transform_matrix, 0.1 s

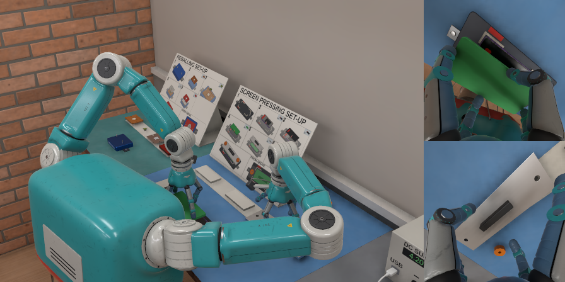R 436 -268 71, -1 0 -100, 99 -14 -1, 76, tips 0 -45 123, 96 0 108, 0 44 123, -92 0 112. L 286 -15 82, 0 0 -100, 94 -35 0, 54, tips 0 33 123, 76 0 122, 0 -34 123, -76 0 121. Base. Camera -498 -955 938, 62 63 -47, 71 -71 -3
right matrix: 0.141 0.990 -0.006 0.436 0.990 -0.141 0.002 -0.268 0.001 -0.006 -1.000 0.071; gripper: 0.076; thumb: 0.000 -0.045 0.123; index: 0.096 0.000 0.108; middle: 0.000 0.044 0.123; ring: -0.092 0.000 0.112
left matrix: 0.348 0.938 -0.002 0.286 0.938 -0.348 0.000 -0.015 -0.001 -0.002 -1.000 0.082; gripper: 0.054; thumb: 0.000 0.033 0.123; index: 0.076 0.000 0.122; middle: 0.000 -0.034 0.123; ring: -0.076 0.000 0.121
base: 0.000 0.000 0.000

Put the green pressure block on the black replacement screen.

right thumb: 0.000 -0.046 0.123; index: 0.096 0.000 0.109; middle: 0.000 0.045 0.123; ring: -0.094 0.000 0.110
left matrix: 0.348 0.938 -0.005 0.286 0.938 -0.348 -0.005 -0.016 -0.007 -0.003 -1.000 0.080; gripper: 0.039; thumb: 0.000 0.010 0.113; middle: 0.000 0.000 0.107
